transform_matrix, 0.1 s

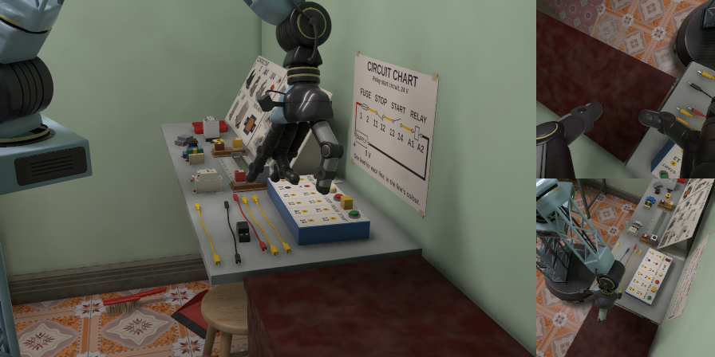R 415 -518 216, -20 -26 -94, -2 96 -27, 53, tips 0 -48 174, 30 124 158, 0 29 160, -30 124 158. Camera -226 -1225 565, 58 74 -34, 79 -62 0
matrix: -0.980 -0.017 -0.199 0.415 0.037 0.964 -0.265 -0.518 0.196 -0.267 -0.944 0.216; gripper: 0.053; thumb: 0.000 -0.048 0.174; index: 0.030 0.124 0.158; middle: 0.000 0.029 0.160; ring: -0.030 0.124 0.158

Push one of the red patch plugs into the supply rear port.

matrix: -0.976 -0.022 -0.218 0.418 0.046 0.952 -0.302 -0.507 0.215 -0.304 -0.928 0.199; gripper: 0.037; thumb: 0.000 -0.037 0.158; index: 0.030 0.125 0.157; middle: 0.000 0.024 0.160; ring: -0.030 0.125 0.157
